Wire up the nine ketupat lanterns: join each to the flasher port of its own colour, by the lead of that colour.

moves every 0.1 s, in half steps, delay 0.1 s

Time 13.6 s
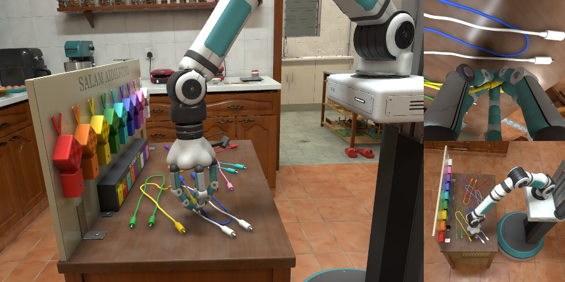C517 R488584413502600495476496403015t500485645i512495646m512516644r493510646l484495645e550446446

hold
hold
Rm496495497r506491494
hold
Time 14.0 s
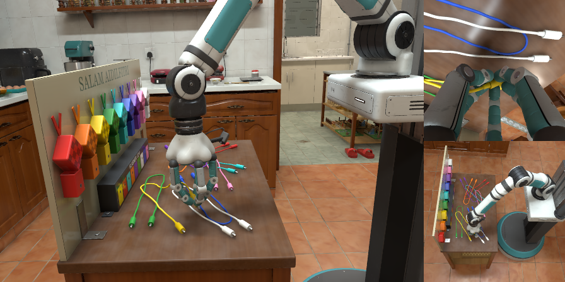C517 R488582413502600495476496403015t500485645i512495646m511516644r493510646l484495645e550445447

R501498504t500509495i484507489m492490493r510485488l514504492
R500496506t500519487i471512476m483478481r518474475l527509480
R499494509t500529477i460515459m477468466r525465457l538512464
R499492511i461515459l536511466
R499492511t500526480m478469465l535510469
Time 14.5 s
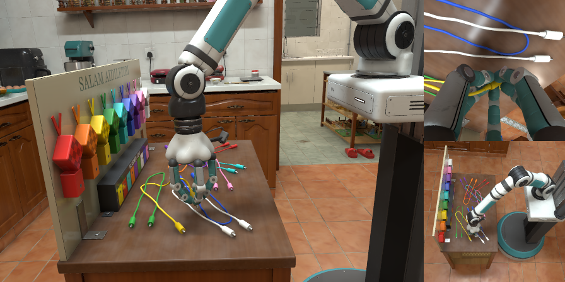C517 R487582414502600495476496403011t500487644i511495645m510515644r493508645l487497643e550445447

R497492511i461516460m478469464r524467461l534509470
R497494511i462516460
R499494509m478468463
R499494509
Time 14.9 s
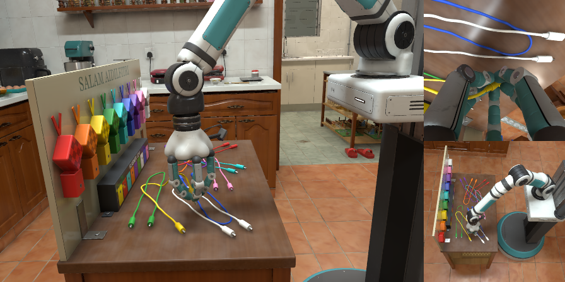C517 R486580416502600495477496403010t500488643i511495645m509515644r494508644l488498643e550444448

hold
hold
Rt500525481i462517460m478468462r525468461l533508471
hold
R502492501501500502500
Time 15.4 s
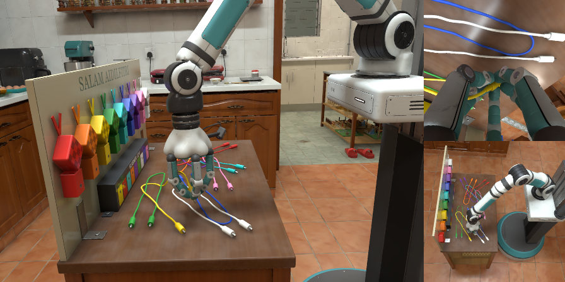C517 R486580417502600495476496403010t500488643i511495645m509515644r494508644l488497643e550444449

R502478501499502504500m478467460
R501466504495510510500
R497464509489530518500
R492470515482550524500
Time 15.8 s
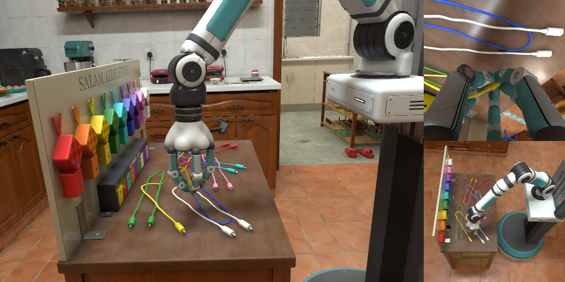C517 R486575417496600493471492405010t500488643i511495645m509515644r494508644l488497643e553441450

R487482519475566528500t500524482i462518460m477467459l533508472
R482492524472576532500
R480496525468578531500
R480498525464578532500
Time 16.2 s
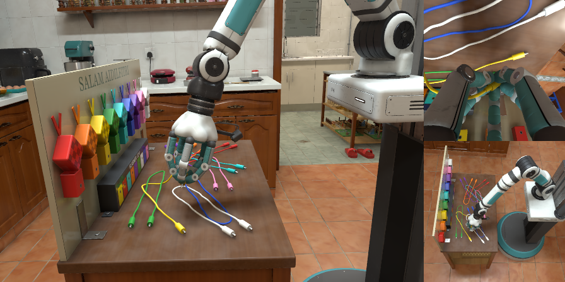C517 R481572421469594484433466434010t500488643i511496645m509515644r494508644l488497643e559433454

R478500525462576533500m477466458l532508473
R478504525460572533500
R477510526456570534500
R471518530452570535500i463519460m477466457
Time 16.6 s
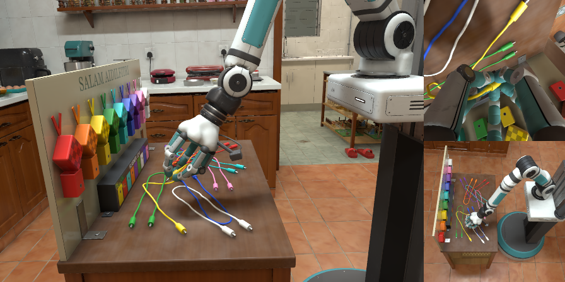C517 R475573426439577485423437491010t500488643i511496645m509515644r494508644l488497643e559433454

R465534529451566538500
R454548529453558539500t500524483m477466456r525468462l532507474
R433552520463542536500
R422548513473528529500
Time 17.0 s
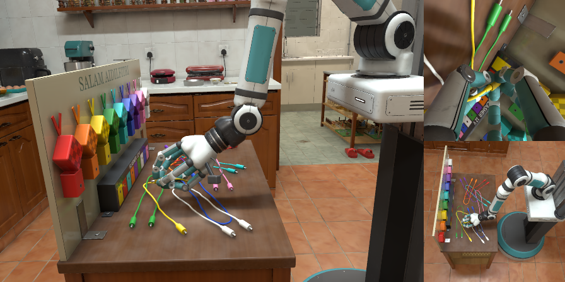C517 R465580432416554495450426546010t500488643i511496645m509514644r493508644l488497643e548446449

R431534506485516519500
R449518503493508512500i462519459m478466455r526469462l531509474
R467508502
R482504501499500502500
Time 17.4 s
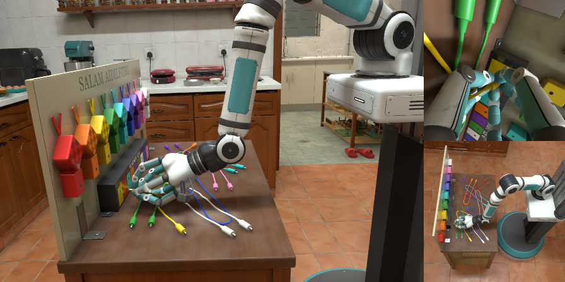C517 R452587434409542500466426558010t500488644i511496645m509514644r493508644l488497643e539463446

R492500500499500502500t499523483m478466454l531508475
hold
hold
hold
R501498502t499523483m478466453
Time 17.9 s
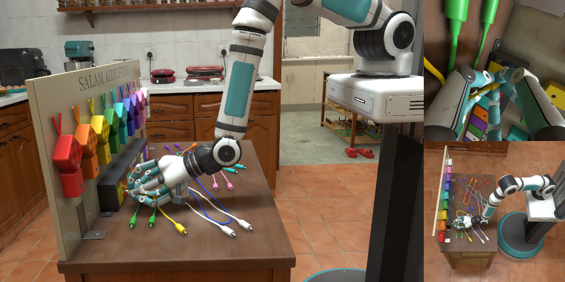C517 R450587433409541500467426558010t500488644i511496645m509514644r493508644l488497643e538465446

R497500505501500496500
R494502506500500494500l530509476
R494500506500500494500
R495498504500500494500
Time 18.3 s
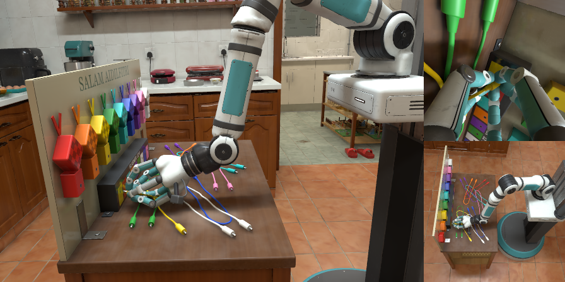C517 R448588434410544500465427558010t500488644i511496645m509514644r493508644l488497643e538465447

R494496502t500528478i461513460m479469466r525467460l535510466
R492496502
R492498502
R492494502
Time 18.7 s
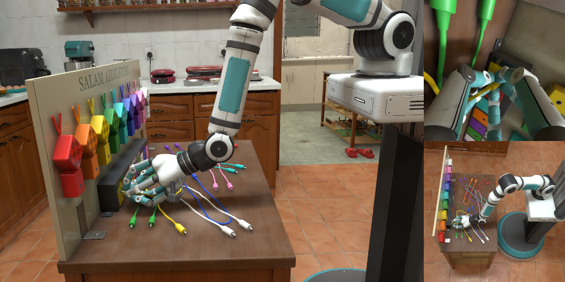C517 R447587434411546500463428558010t500488644i511495644m509514644r493508644l488497642e538464448

R490494501
R488494502
R488496502
hold
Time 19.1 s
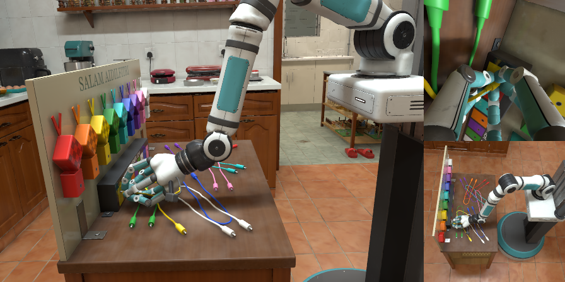C517 R446587434411546500463428558009t500488644i510495644m508513644r493507644l488497642e538464448

hold
R485496500
R484496501
Rm480471467r525468462l534511468
hold
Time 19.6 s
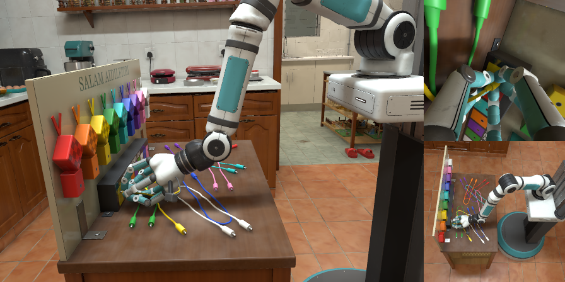C517 R446587434411546500463428558009t500488644i510495644m508513644r493507643l489497642e538464448

hold
R494498502t500515490i477509483m489483486r515482484l519506486
R501498502t500499500i499500500m500500501r501500500l501500500
R502496501i500500501m500501500r501500500l500499500
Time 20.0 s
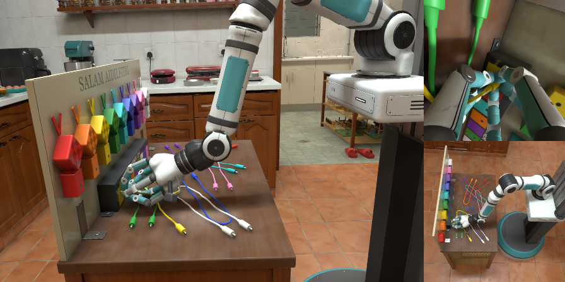C517 R446587434411546500463428558009t500488644i510495644m508513644r493507644l489497642e538464448

Ri500500499m500501500r500500499
R504498501500500508500t500500499i500500499m501501499r500500499l500500499
R511498501498500515500r500500499
R515498502500502519500t500498499i501500499m502502499r499501499l498500499
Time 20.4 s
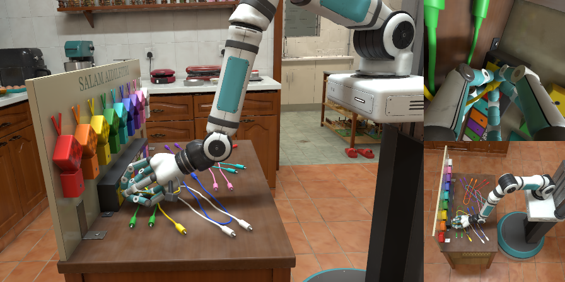C517 R446587434410544500465427558013t500485644i513494645m509514644r491509644l487496643e538465448

R515496502500502519500t500498500i501500499m501502500l499500500
R511496501t500499500m500501500l501500500
Rm499499500
R502498501501500502500t500499501i503500501m500499501r498502501l500500501
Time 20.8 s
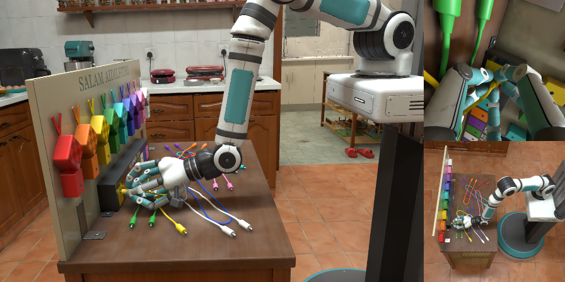C517 R448586434406533501473424559016t500484644i514494644m510516644r491510644l486496643e537468446

hold
Rr499502501l499500501
Rt500498501i503499501m501501501r498504501l497499502
R501496502t500500502i500501502m501501502r501502502l497499503
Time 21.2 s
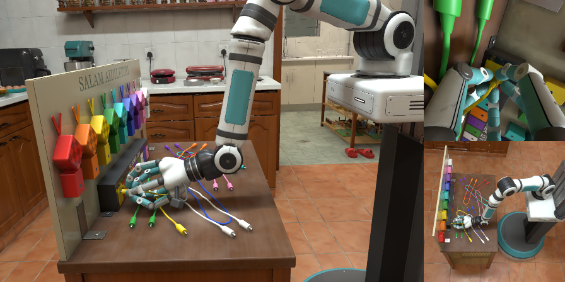C517 R448586434405533501474423559018t500483645i516494645m510515644r489512644l485496644e537469445

Rt500502502i499502502m500499502r502500502l500500503
R501496502i497502501
Rt500505500i495502500m498496500r503497500l504501500
R501496502t500505500i494502500m497496500r503496500l506501500
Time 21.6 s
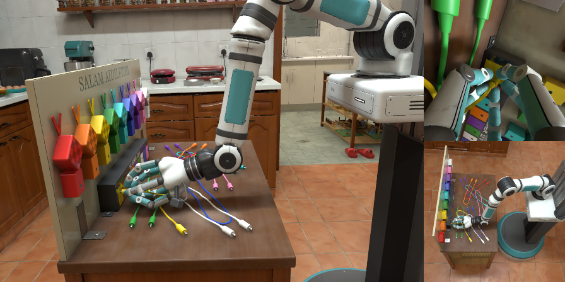C517 R448586434406533501474423559018t500484647i516495647m511515647r490513647l484495647e537469446

Rt500505500i494502500m497496500r503496500l506501500
R499496502t500499500i494502500m497496500r503496500l505502500
R498498501t500499499i499500499m497495500r500500499l501500499
Rt500509495i488504492m494491494r507491493l512504492
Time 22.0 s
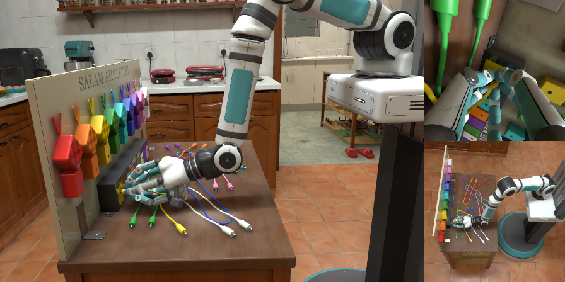C517 R448586434406533501474423559011t500487648i512496648m508512647r492511648l487496648e537468446

Rt500523486i470510476m484477479r517476478l530510477
Rt500533475i459514458m476467460r525466461l542514459
Rt500534472i457514454m475465456r526464456l543514454
Rr526465457
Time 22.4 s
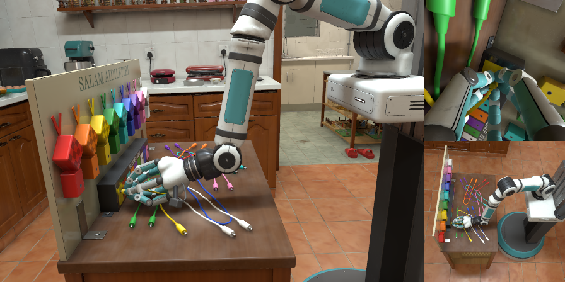C517 R448586434405533501474423559006t500489646i510497646m506510646r493509646l489497647e537469446

R499498502m476466458
R492498502
R484498503
R480500502
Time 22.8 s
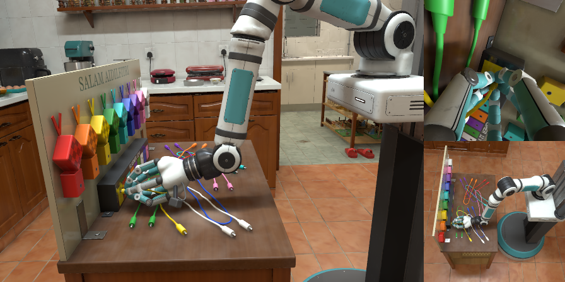C517 R447586434405533501474423559006t500489646i510497646m506509645r493509646l489497646e537469446

R478500503
R476498503
R471498502
hold
